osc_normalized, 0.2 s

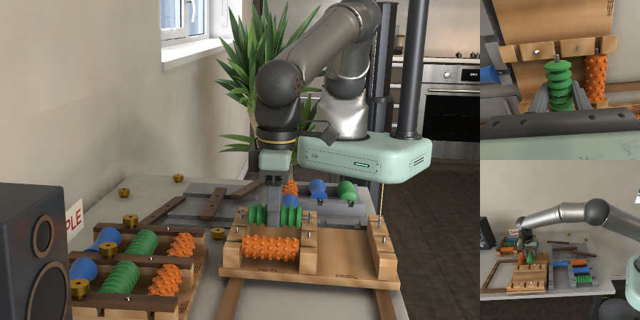R 686 205 85, -1 0 -100, 87 49 -1, 38. Base. Camera 1411 676 409, -77 -58 -26, -61 80 2

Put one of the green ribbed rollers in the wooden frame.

[0.006, 0.002, -0.027, -0.019, -0.005, 0.013, 1.00, 0.000, 0.000, 0.000]
